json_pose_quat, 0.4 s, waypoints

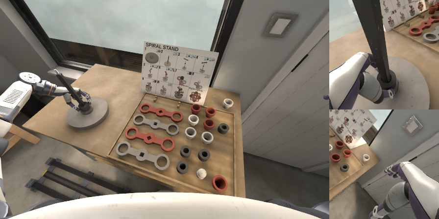R 304 -450 349, 0 0 -100, 100 0 0, 96, tips 15 -12 123, 21 106 124, 4 106 125, -13 107 122, -28 104 102. L 560 439 71, -30 -36 -88, -78 62 1, 46, tips 16 -15 124, 25 -76 125, 6 -76 125, -10 -42 56, -22 -41 51. Base. Head 0 52. Camera 125 0 593, 62 0 -79, 0 -100 0
{"right": {"position": [0.304, -0.450, 0.349], "rotation": [0.000, -0.707, -0.707, 0.000], "gripper": 0.096, "thumb": [0.015, -0.012, 0.123], "index": [0.021, 0.106, 0.124], "middle": [0.004, 0.106, 0.125], "ring": [-0.013, 0.107, 0.122], "little": [-0.028, 0.104, 0.102]}, "left": {"position": [0.560, 0.439, 0.071], "rotation": [0.220, 0.424, -0.873, 0.100], "gripper": 0.046, "thumb": [0.016, -0.015, 0.124], "index": [0.025, -0.076, 0.125], "middle": [0.006, -0.076, 0.125], "ring": [-0.010, -0.042, 0.056], "little": [-0.022, -0.041, 0.051]}, "base": [0.000, 0.000, 0.000], "head": [0.000, 0.908]}

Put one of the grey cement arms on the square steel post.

{"left": {"position": [0.560, 0.439, 0.072], "gripper": 0.071, "thumb": [0.015, -0.004, 0.125], "index": [0.024, -0.089, 0.126], "middle": [0.006, -0.089, 0.125], "ring": [-0.010, -0.040, 0.064], "little": [-0.022, -0.040, 0.056]}}
